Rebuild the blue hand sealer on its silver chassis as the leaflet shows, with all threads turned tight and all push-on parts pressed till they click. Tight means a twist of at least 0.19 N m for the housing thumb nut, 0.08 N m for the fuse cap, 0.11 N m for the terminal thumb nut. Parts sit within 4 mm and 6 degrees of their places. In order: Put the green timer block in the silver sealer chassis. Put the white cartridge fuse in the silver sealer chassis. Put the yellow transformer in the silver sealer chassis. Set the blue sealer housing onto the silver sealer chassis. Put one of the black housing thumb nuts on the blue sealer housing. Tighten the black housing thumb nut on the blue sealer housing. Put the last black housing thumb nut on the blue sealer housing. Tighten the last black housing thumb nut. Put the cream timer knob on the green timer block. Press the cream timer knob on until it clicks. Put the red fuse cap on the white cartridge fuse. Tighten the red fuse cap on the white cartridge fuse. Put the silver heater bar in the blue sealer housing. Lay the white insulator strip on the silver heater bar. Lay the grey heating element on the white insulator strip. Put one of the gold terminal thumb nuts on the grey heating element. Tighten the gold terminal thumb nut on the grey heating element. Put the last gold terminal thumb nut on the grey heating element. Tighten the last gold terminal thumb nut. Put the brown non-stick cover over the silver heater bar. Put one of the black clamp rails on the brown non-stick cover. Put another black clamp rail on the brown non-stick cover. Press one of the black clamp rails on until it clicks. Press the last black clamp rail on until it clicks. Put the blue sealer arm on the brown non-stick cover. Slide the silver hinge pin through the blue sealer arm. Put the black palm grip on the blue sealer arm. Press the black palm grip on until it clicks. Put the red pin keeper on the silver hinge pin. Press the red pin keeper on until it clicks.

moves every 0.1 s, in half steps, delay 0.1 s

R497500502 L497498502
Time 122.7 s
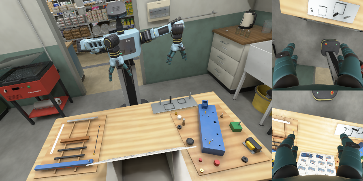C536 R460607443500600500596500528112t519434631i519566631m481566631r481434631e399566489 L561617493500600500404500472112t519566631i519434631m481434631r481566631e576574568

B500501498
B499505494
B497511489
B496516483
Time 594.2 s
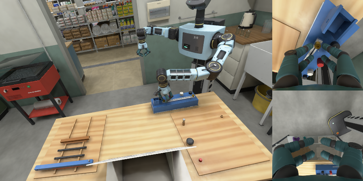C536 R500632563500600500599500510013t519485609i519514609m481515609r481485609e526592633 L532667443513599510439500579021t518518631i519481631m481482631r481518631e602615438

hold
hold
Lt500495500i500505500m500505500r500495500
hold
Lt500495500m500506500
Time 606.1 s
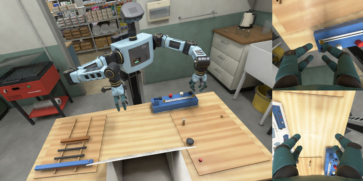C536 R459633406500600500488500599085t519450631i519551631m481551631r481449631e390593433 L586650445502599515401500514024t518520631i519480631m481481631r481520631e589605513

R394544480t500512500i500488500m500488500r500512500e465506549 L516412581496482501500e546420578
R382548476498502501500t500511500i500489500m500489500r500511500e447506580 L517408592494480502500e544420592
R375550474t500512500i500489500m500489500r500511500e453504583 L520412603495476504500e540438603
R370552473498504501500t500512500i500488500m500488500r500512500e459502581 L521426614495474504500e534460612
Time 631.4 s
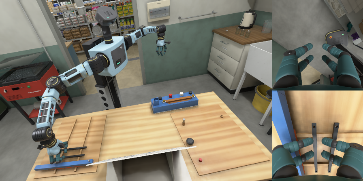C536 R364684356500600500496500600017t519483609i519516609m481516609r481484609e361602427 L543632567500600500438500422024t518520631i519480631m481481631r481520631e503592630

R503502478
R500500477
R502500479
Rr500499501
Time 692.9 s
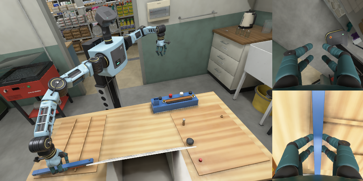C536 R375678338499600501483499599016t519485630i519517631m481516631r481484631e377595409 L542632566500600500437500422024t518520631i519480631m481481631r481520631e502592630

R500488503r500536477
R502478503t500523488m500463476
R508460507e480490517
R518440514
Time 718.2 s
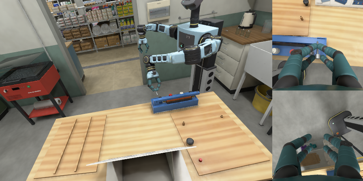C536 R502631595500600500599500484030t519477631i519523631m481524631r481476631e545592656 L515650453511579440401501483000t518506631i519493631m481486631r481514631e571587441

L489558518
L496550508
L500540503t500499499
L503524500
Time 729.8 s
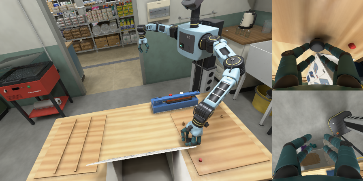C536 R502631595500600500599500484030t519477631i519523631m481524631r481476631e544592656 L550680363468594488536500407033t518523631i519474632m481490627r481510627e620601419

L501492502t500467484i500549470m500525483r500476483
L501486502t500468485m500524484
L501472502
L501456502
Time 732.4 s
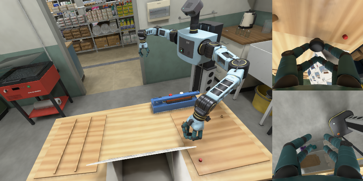C536 R502642595500600500599500484030t519477631i519523631m481524631r481476631e545603656 L550668363468594488536500407032t518522630i519474632m481495625r481505625e626605418

hold
R504494502 L501492502
R504478502e499480498 L501478502e496480501
R502458503e499460498 L501458502e496460501
R501440502e496442498 L503440500e496442501
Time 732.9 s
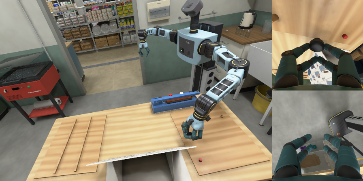C536 R502640595500600500599500484030t519477631i519523631m481524631r481476631e545603656 L550666363468594488536500407032t518522630i519474632m481495625r481505625e626605418

R501430502e496436498 L503428500t500469486i500549469r500476484e497434500
R501428502e496434498 L501424502e497434500
R501430502e496436498 L501426502e497434500
R501438502e499438498 L501436502e497438500
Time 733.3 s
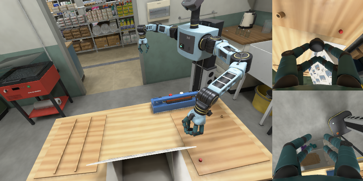C536 R502630595500600500599500484030t519477631i519523631m481524631r481476631e544594656 L550656363468594488536500407032t518522630i519474632m481495625r481505625e626595418

R501454502e500444500 L502452503e494444499
hold
hold
L501496502
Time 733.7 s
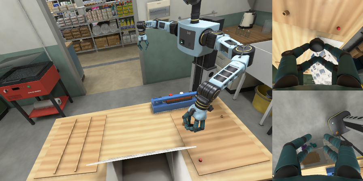C536 R502623595500600500599500484030t519477631i519523631m481524631r481476631e544585656 L550649363468594488536500407032t518522630i519474632m481495625r481505625e626586418

hold
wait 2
L506494508500506500500
L510490517500512500500
L516484531500524500500
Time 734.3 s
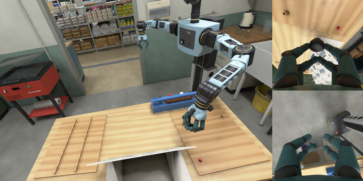C536 R502623595500600500599500484030t519477631i519523631m481524631r481476631e544584656 L550649363468594488536500407032t518522630i519474632m481495625r481505625e626586418

L524476545500538500500
L533468563500554500500
L538462577500566500500
L544458587502576499500
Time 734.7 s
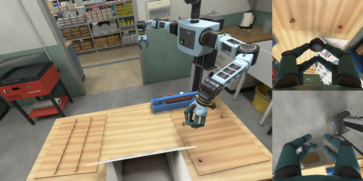C536 R502623595500600500599500484030t519477631i519523631m481524631r481476631e544584656 L553646369466594493520500402032t518522630i519474632m481495625r481505625e632586419

L546454593502580499500
L548456597502584499500
L549462598503586500500
L549470598503586500500
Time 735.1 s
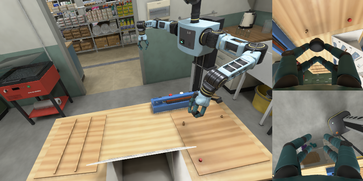C536 R502623595500600500599500484030t519477631i519523631m481524631r481476631e544584656 L559639383467594506479499402032t518522630i519474632m481495625r481505625e642586421

L549476598503586500500
L548484599502586499500
L548490599502586499500
L548496599502586499500e522508513
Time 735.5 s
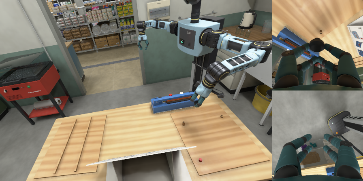C536 R502623595500600500599500484030t519477631i519523631m481524631r481476631e544584656 L566635398473594520438499421032t518522630i519474632m481495625r481505625e649586424

L548500599502586499500e521510512
L548504599502586499500e520510510
L548510599502586499500e517508510
L549518601503586498500
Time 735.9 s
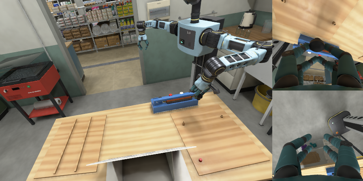C536 R502623595500600500599500484030t519477631i519523631m481524631r481476631e544584656 L573635414485594530410499456032t518522630i519474632m481495625r481505625e653587426

L548526599503586498500
L549534601503586498500
L548540599503584500500
L546542598503584500500
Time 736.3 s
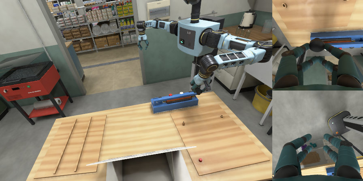C536 R502623595500600500599500484030t519477631i519523631m481524631r481476631e544584656 L581639429500594533400500500032t518522630i519474632m481495625r481505625e655588427

L544542595503580500500
L539538585502572499500
L535532573502560499500
R503498500 L527524555502546499500
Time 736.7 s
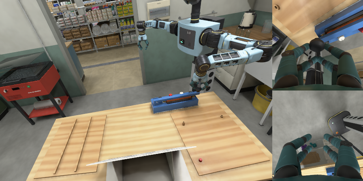C536 R502623595500600500599500484030t519477631i519523631m481524631r481476631e544584656 L588645443514594531409500542032t518522630i519474632m481495625r481505625e656588427

L519516538502532499500
L512510523
Lt500470487i500549468m500524483r500476483
hold
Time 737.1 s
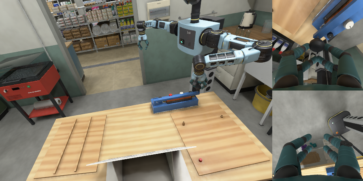C536 R502623595500600500599500484030t519477631i519523631m481524631r481476631e544584656 L591649451521594527420500561032t518522630i519474632m481495625r481505625e655587427

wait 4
L502500499
L503500498
hold
hold
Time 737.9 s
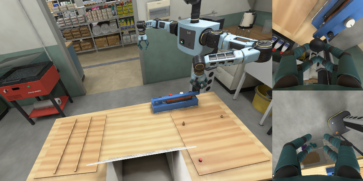C536 R502623595500600500599500484030t519477631i519523631m481524631r481476631e544584656 L591649451522594527421500561032t518522631i519474631m481495625r481505625e655587427

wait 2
L500500503
L500502503
L498506504499502498500
L498510504500502497500
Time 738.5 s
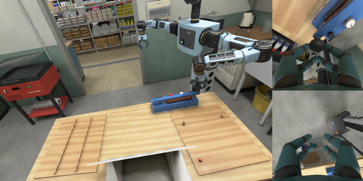C536 R502623595500600500599500484030t519477631i519523631m481524631r481476631e544584656 L591649451522594527421500561032t518522631i519474631m481495625r481505625e655587427

L498514504
L500518503
L501520502
L501520502
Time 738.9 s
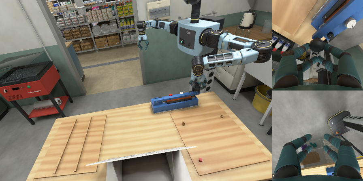C536 R502623595500600500599500484030t519477631i519523631m481524631r481476631e544584656 L591651451523593527422501562032t518522631i519474631m481495625r481505625e653587426

L501516502
L501512502
hold
hold
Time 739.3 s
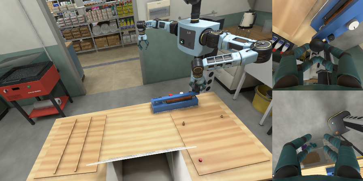C536 R502623595500600500599500484030t519477631i519523631m481524631r481476631e544584656 L591654451523593527422501562032t518522631i519474631m481495625r481505625e652587425

hold
Lt500476491i500540479m500519488r500481488
Lt500492498i500515496m500507497r500493497
Lt500501500i500499500m500499500r500501500
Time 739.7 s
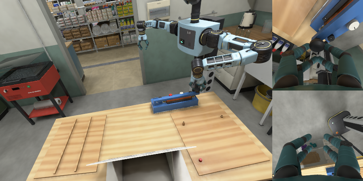C536 R502623595500600500599500484030t519477631i519523631m481524631r481476631e544584656 L591655452523593527421501562033t518523631i519474631m481495625r481505625e652587425

Lt500503500i500497500m500497500r500503500
L502496499t500505500i500495500m500496500r500504500
L502488499t500510500i500490500m500482504r500518504
L503478500t500508500i500492500m500480505r500521505
L501470502t500503500i500499500m500482504r500519504e504506505
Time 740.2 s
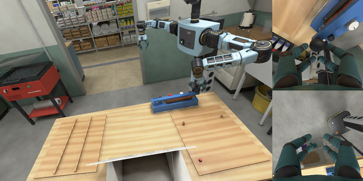C536 R502623595500600500599500484030t519477631i519523631m481524631r481476631e544584656 L591654451523593527421501562049t518531631i519466632m481484628r481516628e652587425

L501470502m500489502r500512502
L501474502m500493501
L503484500
Lr500502500
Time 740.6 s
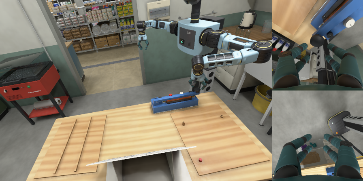C536 R502623595500600500599500484030t519477631i519523631m481524631r481476631e544584656 L591649451523593527422501562050t518532631i519467632m481470631r481531631e653588426

L503496500
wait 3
Lt500495500i500505499m500505500r500495500
hold
Lt500495500i500505500m500505500
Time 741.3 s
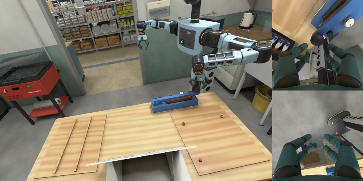C536 R502623595500600500599500484030t519477631i519523631m481524631r481476631e544584656 L591649451523593527421501562048t518531631i519468631m481469631r481531631e653588426

Lt500495500i500505500m500505500r500495500
Lt500495500i500505500m500505500r500495500
Lt500495500i500505500m500505500r500495500
Lt500495500i500505500m500505500r500495500
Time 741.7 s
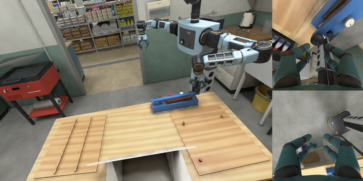C536 R502623595500600500599500484030t519477631i519523631m481524631r481476631e544584656 L591649451523593527422501562035t518524631i519474631m481475631r481525631e653588426

Lt500495500i500505500m500505500r500495500
Lt500495500i500505500m500505500r500495500
Lt500495500i500505500m500505500r500496500
Lt500495500i500505500m500505500r500495500
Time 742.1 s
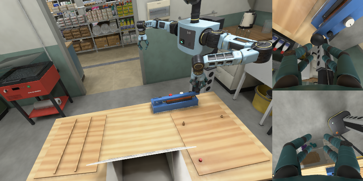C536 R502623595500600500599500484030t519477631i519523631m481524631r481476631e544584656 L591649451523593527422501562023t518518631i519480631m481481631r481520631e653588426

Lt500495500i500505500m500505500r500496500
L503502500t500495500i500505500m500505500r500496500
L503504500t500495500i500505500m500505500r500496500
L503508500t500495500i500505500m500505500r500496500
